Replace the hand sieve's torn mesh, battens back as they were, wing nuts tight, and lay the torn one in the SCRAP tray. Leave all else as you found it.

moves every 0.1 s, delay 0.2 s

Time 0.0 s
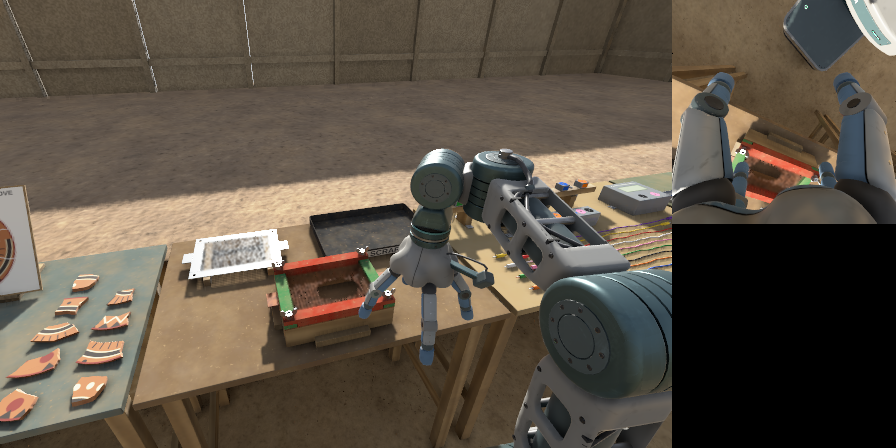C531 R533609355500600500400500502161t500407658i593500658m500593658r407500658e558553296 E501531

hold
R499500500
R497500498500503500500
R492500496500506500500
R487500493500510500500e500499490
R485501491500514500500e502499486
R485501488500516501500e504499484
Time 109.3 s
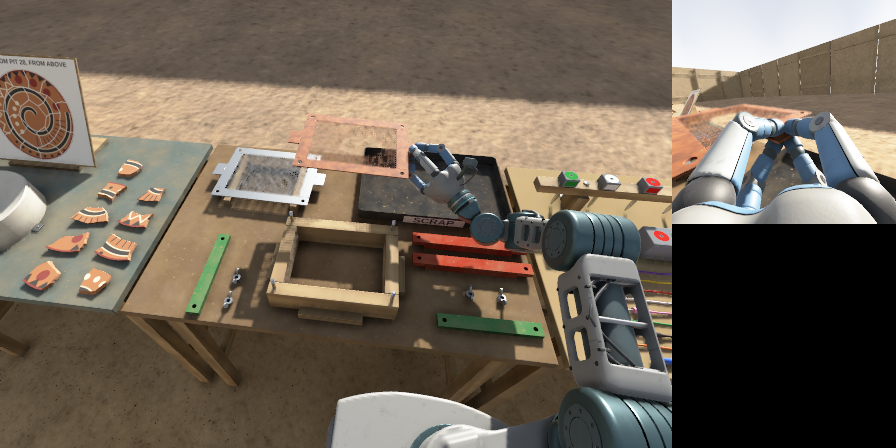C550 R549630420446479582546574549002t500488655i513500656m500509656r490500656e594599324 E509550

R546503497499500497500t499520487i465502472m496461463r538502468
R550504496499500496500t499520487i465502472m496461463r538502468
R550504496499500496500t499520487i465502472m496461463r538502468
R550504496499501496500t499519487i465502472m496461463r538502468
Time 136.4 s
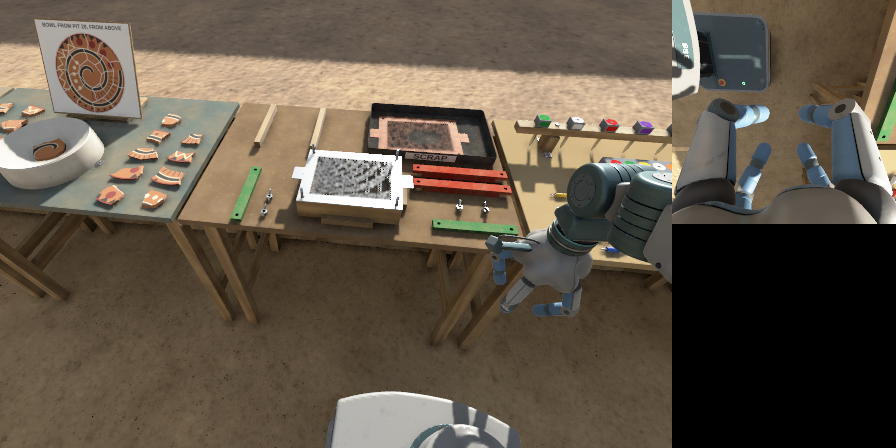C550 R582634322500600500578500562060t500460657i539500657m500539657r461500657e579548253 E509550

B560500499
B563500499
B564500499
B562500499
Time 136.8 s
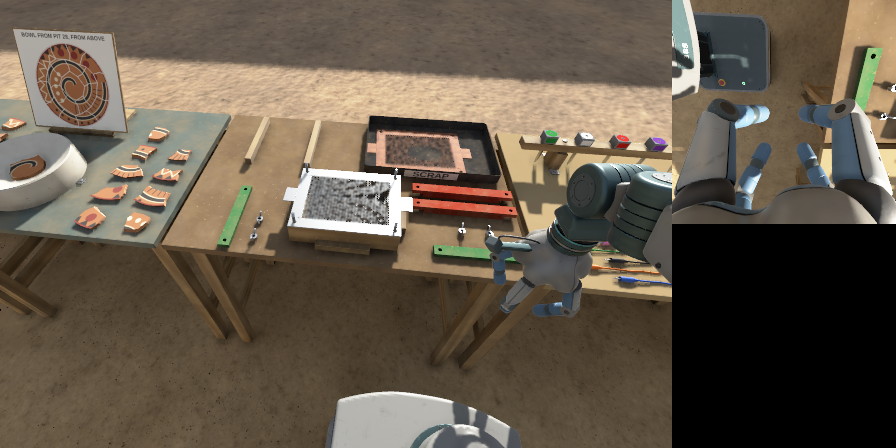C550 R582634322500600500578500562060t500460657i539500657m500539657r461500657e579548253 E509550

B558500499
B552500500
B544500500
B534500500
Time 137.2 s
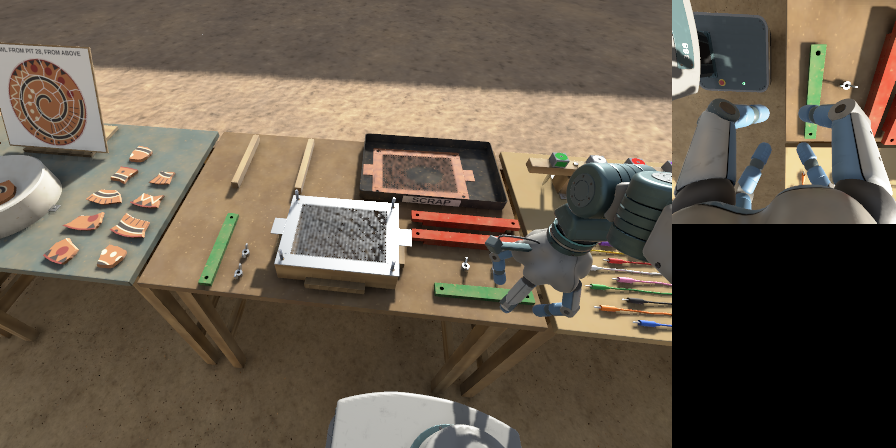C550 R582634322500600500578500562060t500460657i539500657m500539657r461500657e579548253 E509550

B523500500
B511500500
hold
hold
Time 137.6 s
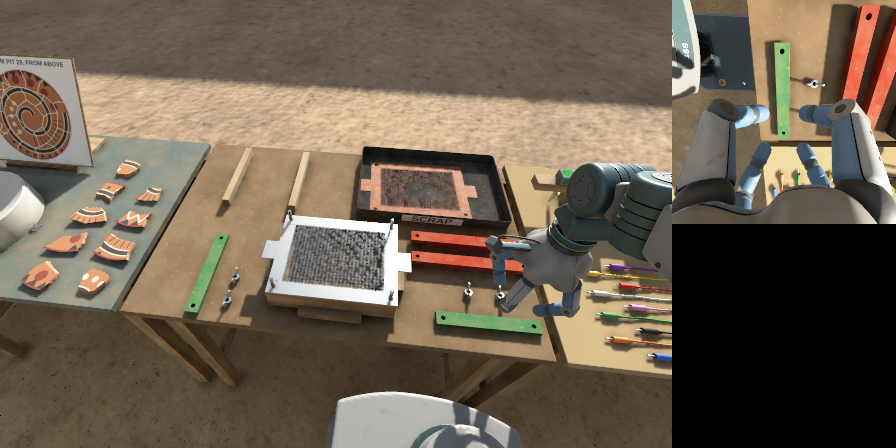C550 R582634322500600500578500562060t500460657i539500657m500539657r461500657e579548253 E509550

hold
hold
R493510497
R487520495
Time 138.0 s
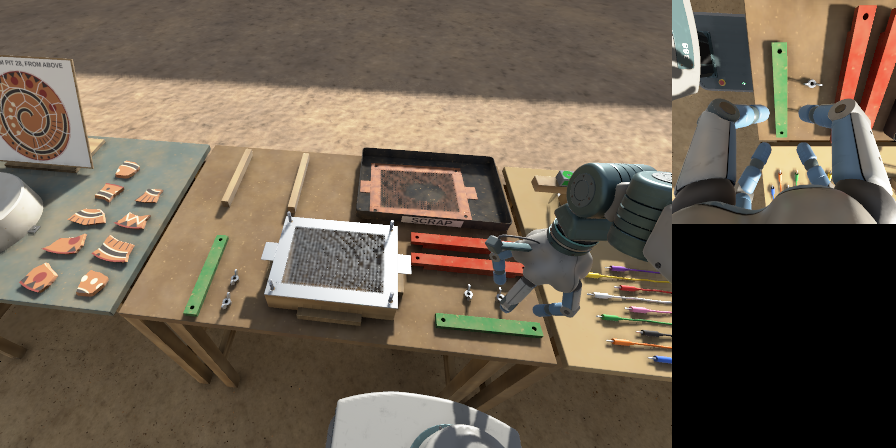C550 R582634322500600500578500562060t500460657i539500657m500539657r461500657e579548253 E509550

R489528497
R496530499
R500521500
hold
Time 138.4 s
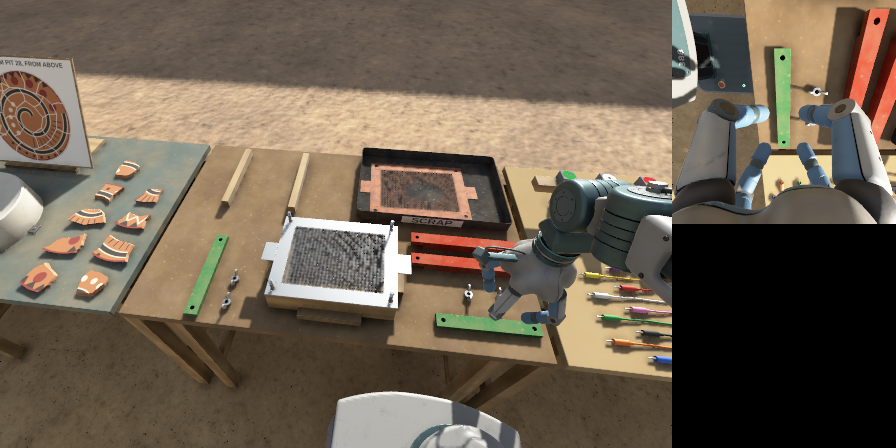C550 R579641321500600500578500562060t500460657i539500657m500539657r461500657e579549254 E509550

hold
hold
R500500500
hold
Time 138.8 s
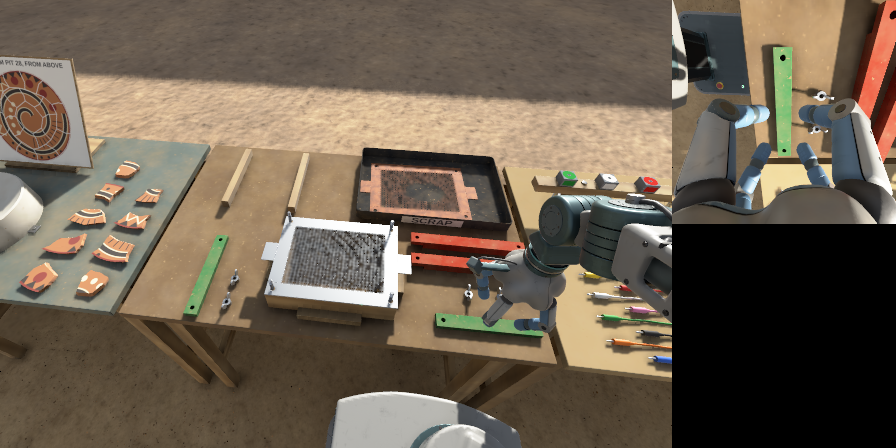C550 R579646321500600500578500562060t500460657i539500657m500539657r461500657e578549256 E509550

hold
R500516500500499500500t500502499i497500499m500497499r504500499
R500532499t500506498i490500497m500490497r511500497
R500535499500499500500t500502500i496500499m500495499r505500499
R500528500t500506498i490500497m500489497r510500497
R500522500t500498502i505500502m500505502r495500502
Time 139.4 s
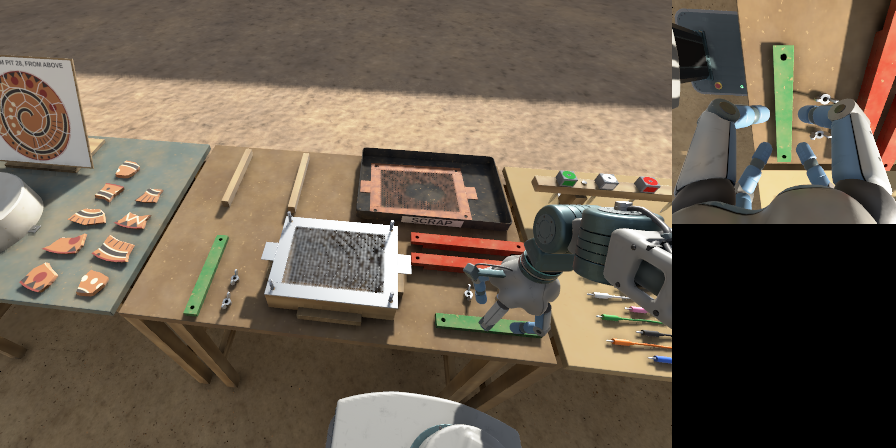C550 R579653320500600500578500563055t500462656i537500656m500537657r464500657e579551259 E509550

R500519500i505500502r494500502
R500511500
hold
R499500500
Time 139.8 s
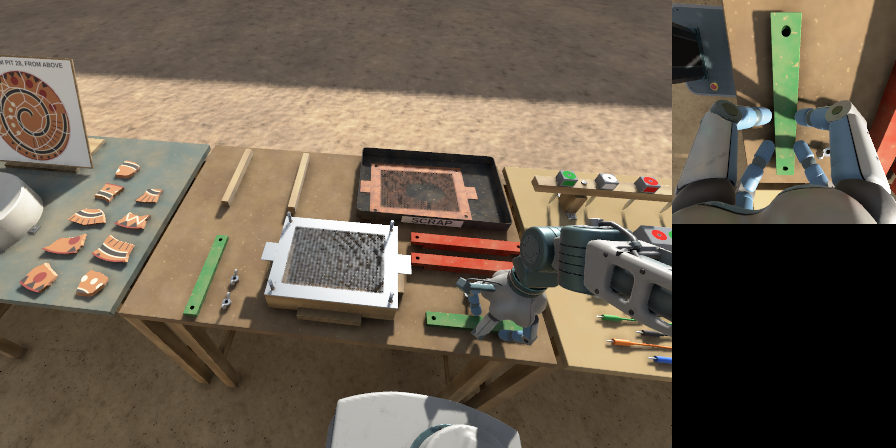C550 R579664320500600500577500563052t500463657i535500656m500534657r466500657e579553264 E509550

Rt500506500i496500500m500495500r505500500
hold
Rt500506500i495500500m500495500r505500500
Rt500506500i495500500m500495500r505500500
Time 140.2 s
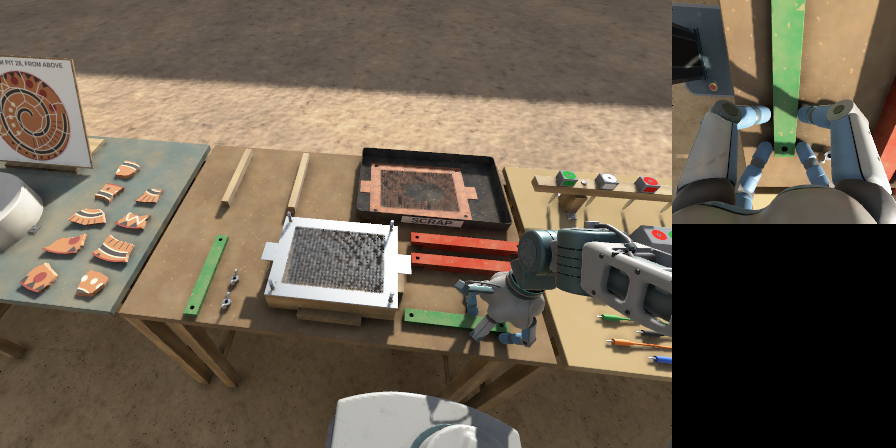C550 R579664320500600500577500563055t500463658i537500657m500537658r463500658e579553265 E509550

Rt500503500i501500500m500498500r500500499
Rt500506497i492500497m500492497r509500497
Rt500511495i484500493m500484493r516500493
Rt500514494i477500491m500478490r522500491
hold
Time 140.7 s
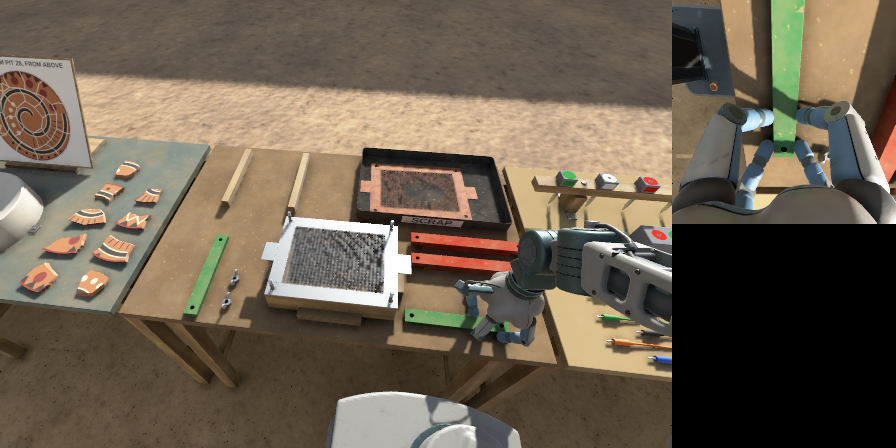C550 R579664320500600500577500563045t500469658i534500657m500533658r467500657e579553265 E509550

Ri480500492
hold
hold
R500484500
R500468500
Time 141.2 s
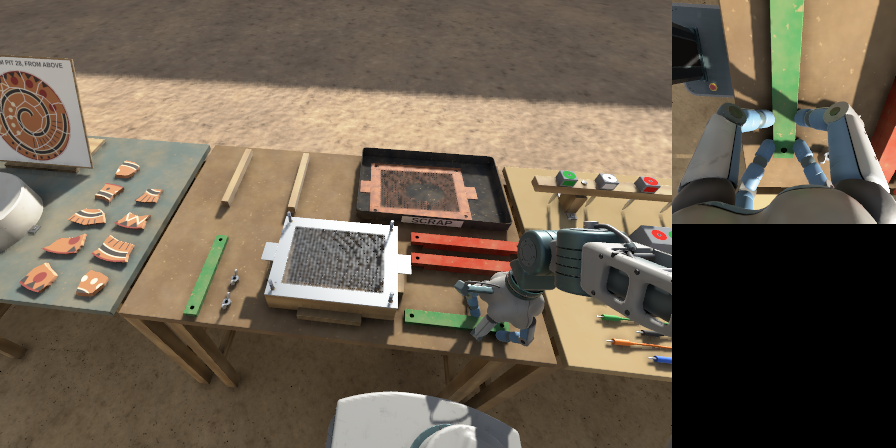C550 R579665320500600500577500563041t500471657i532500657m500531656r470500657e579553265 E509550

R500459500
R500457500
R500456501499499500500
R497458502499496500500
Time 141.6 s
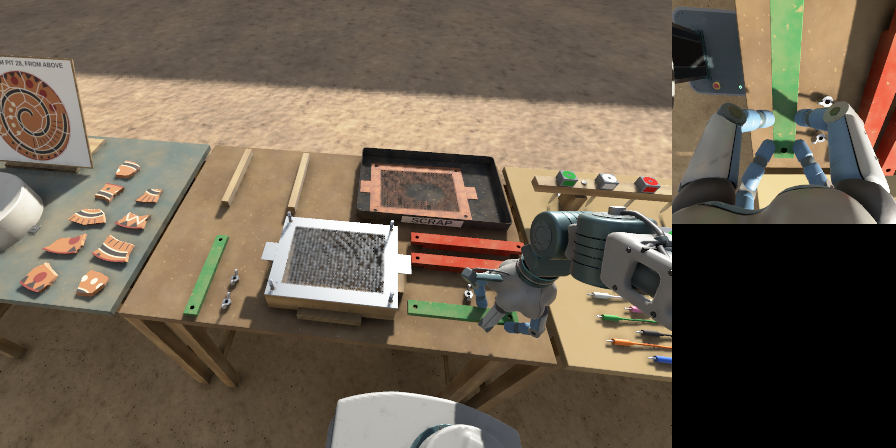C550 R579649320500600500577500563041t500471657i532500657m500531656r470500657e579549257 E509550

R486466506499486500500
R475475511500474500500
R467486515500466500500
R463494516500462500500
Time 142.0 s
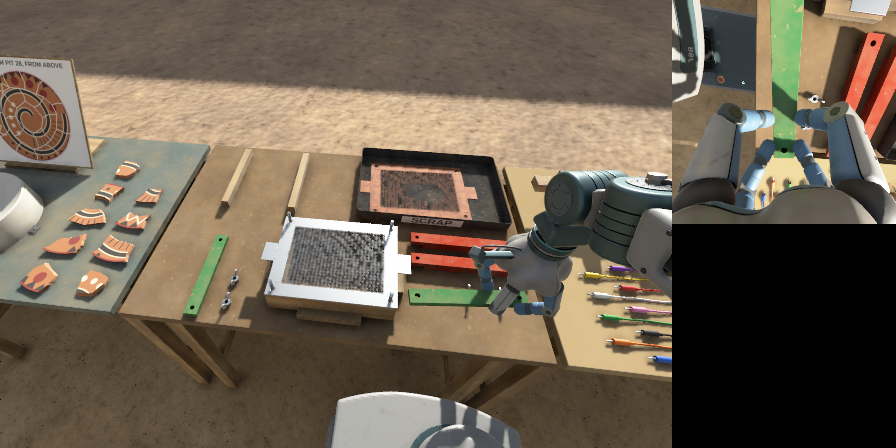C550 R575635322500600500567500574041t500471657i532500657m500531656r470500657e580547253 E509550

R461498516500460500500
R461499516500460500500e491504523
R462499517500460500500e489505524
R462498516500460500500
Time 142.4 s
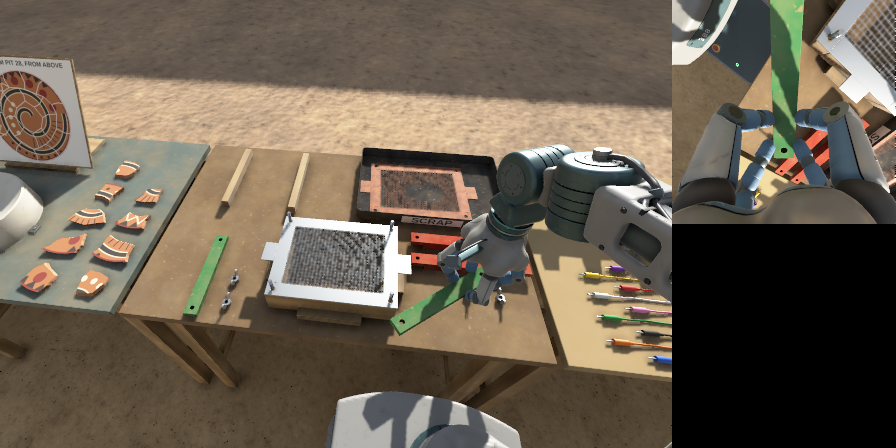C550 R559632329500600500517500599041t500471657i532500657m500531656r470500657e578547260 E509550

R463498516500462500500
R465499515500465500500
R472499512500471501500
R480499509500479501500
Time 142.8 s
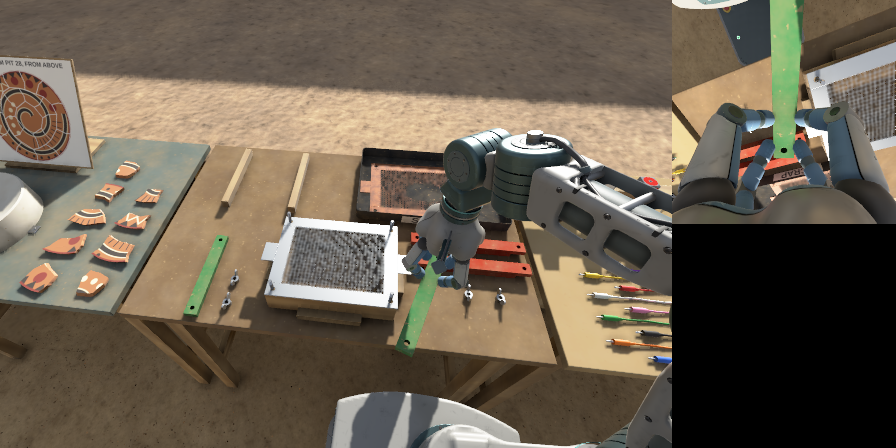C550 R543632335501600500461500592041t500471657i532500657m500531656r470500657e574549271 E509550

R489499505500488500500
R496500502500495500500
R499500500
hold
